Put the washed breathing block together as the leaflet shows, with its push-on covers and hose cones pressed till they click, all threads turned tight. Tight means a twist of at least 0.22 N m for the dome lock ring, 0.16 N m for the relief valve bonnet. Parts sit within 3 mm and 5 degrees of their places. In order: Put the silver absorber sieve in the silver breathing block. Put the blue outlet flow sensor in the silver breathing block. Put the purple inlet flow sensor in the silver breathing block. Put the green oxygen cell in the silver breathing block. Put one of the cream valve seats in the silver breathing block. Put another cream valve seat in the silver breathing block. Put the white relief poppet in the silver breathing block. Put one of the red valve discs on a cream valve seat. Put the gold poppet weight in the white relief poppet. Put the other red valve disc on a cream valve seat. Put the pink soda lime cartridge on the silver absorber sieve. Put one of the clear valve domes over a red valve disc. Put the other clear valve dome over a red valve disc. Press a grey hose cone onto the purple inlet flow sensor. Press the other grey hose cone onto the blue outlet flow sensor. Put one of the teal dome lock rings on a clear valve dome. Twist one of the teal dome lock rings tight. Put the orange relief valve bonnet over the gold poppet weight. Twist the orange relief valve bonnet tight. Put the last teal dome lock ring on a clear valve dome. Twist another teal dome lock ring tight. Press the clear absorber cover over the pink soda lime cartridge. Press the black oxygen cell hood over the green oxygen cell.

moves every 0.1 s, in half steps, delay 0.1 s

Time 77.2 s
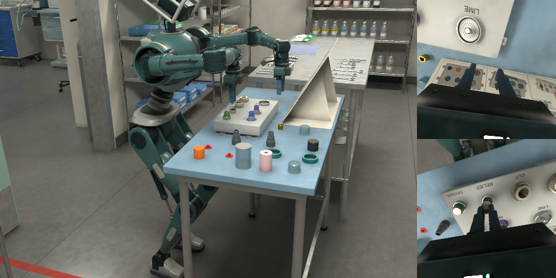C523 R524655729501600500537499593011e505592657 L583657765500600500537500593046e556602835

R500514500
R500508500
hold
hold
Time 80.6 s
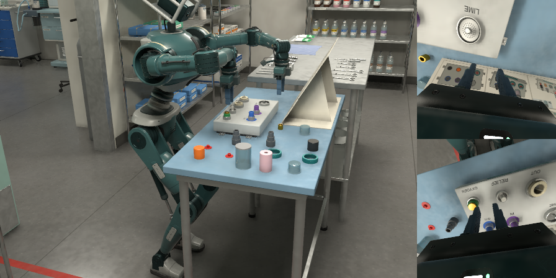C523 R519652717501600500537499593032e498591649 L583657765500600500537500593046e556602835

R455496394
R455506392
R455514394
R455522396
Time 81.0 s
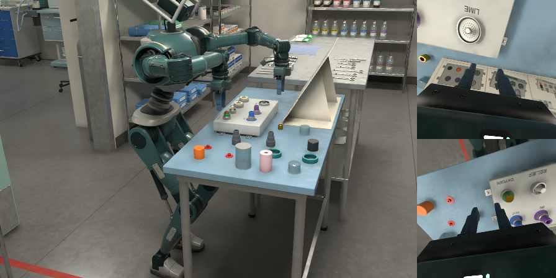C523 R508652694501600501537499593036e474593631 L583657765500600500537500593046e556602835

R457530396
R461538404
R464544416
R471544437
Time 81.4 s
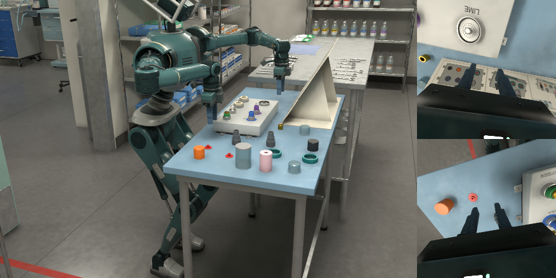C523 R499659673501600501537499593036e446600623 L583657765500600500537500593046e556602835

R480540457
R489534475
R496526490
R500518498
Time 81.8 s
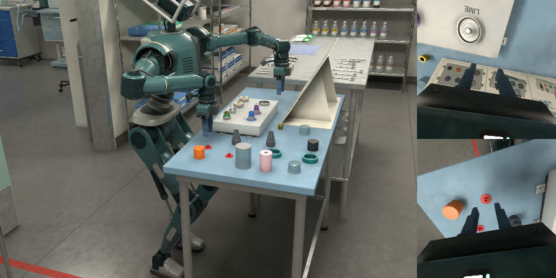C523 R495667665501600501537499593036e434604623 L583657765500600500537500593046e556602835

hold
R500504500
R500502500
hold
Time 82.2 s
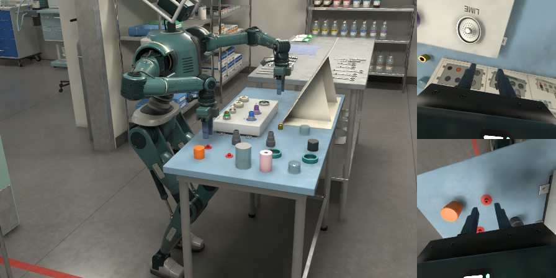C523 R495669665501600500537499593036e434604623 L583657765500600500537500593046e556602835

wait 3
R500512500
R500528500
R500538500e510502498
R500540502500500500488
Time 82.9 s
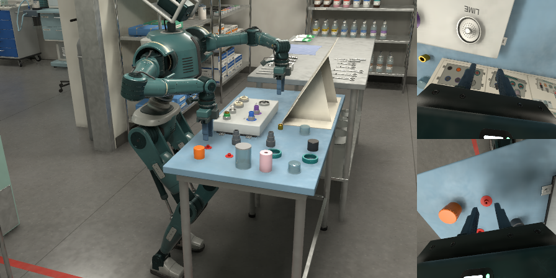C523 R495672664501600500537499593036e434605623 L583657765500600500537500593046e556602835

R500534500
R500526500
R500516500
R500508500
